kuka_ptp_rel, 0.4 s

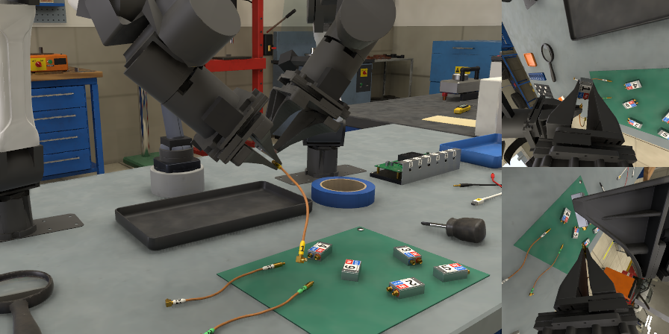R joints 19 8 106 31 54 48, 389 -52 147, 25 71 -66, 19 64 75, 5. L joints 35 29 68 71 57 17, 328 -16 151, -17 -55 -82, 32 75 -57, 19. Camera 887 -392 298, -82 51 -25, 53 85 0

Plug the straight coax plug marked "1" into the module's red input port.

R: PTP_REL {A1 3.15, A2 -4.36, A3 3.49, A4 -2.66, A5 3.85, A6 3.76}
R: GRIP(0.0)
L: GRIP(9.0)
